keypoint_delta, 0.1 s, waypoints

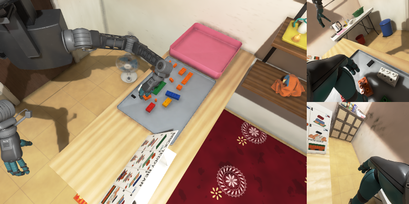R -470 770 220, 0 100 0, 21 0 -98, 96, tips 15 -12 123, 21 106 124, 4 106 125, -13 107 122. L 11 947 688, 0 100 1, 80 0 60, 67, tips 15 -6 125, 23 -88 126, 6 -88 125, -10 -40 66. Base. Camera 1781, 5 83 55, 100 -5 0

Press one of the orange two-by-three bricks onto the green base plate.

R500500500 L501513502489500490511500506t500489500i500511500m500512500r500500499 B500500500
